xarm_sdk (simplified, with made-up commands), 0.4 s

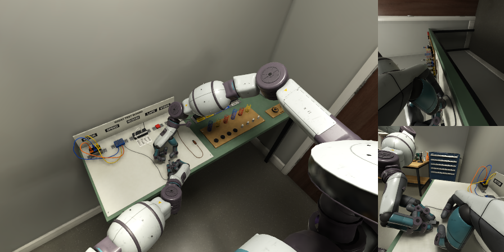R 688 92 842, -45 6 -89, 12 99 0, 9, tips 24 37 133, 26 78 135, 9 54 92. L 646 93 842, 87 2 -49, -6 100 -6, 0, tips 21 -45 153, 24 -71 155, 9 -55 79. Base. Camera 178 356 1769, 52 -39 -76, -55 -83 5
right.set_servo_cartesian([687.8, 92.4, 842.0, 179.7, -27.0, 173.4])
right.set_gripper_position(62)
right.move_thumb(23.9, 37.2, 133.3)
right.move_index(26.4, 78.5, 135.1)
right.move_middle(9.0, 54.0, 92.4)
left.set_servo_cartesian([645.8, 92.6, 841.9, -173.3, 60.2, -171.0])
left.set_gripper_position(0)
left.move_thumb(21.3, -44.8, 152.8)
left.move_index(24.3, -70.6, 154.9)
left.move_middle(8.8, -55.3, 78.7)
base.move(0.0, 0.0, 0.0)

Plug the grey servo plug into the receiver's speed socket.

right.set_servo_cartesian([696.4, 91.0, 851.4, 179.7, -27.0, 173.2])
right.set_gripper_position(64)
right.move_thumb(24.0, 37.0, 133.4)
right.move_middle(9.0, 54.0, 92.6)
left.set_servo_cartesian([645.7, 92.5, 842.0, -173.3, 60.2, -170.9])
left.move_thumb(22.5, -57.2, 149.4)
left.move_index(26.2, -56.7, 149.9)
left.move_middle(8.8, -55.2, 78.6)
base.move(0.0, 0.1, 0.0)
